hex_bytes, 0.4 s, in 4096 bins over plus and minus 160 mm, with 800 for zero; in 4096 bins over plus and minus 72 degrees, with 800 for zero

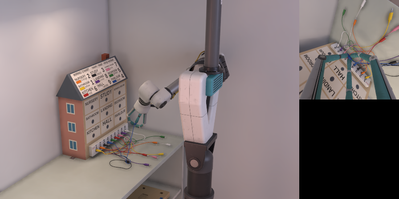R -79 858 2083, -25 80 54, -41 42 -81, 9, tips 0 -12 198, 9 5 199, -8 5 199. Base. Camera 1011, 0 33 94, 100 1 0

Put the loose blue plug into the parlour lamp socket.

7E861D9CC86F63F4F5FFF800800800800800800800800800800800800
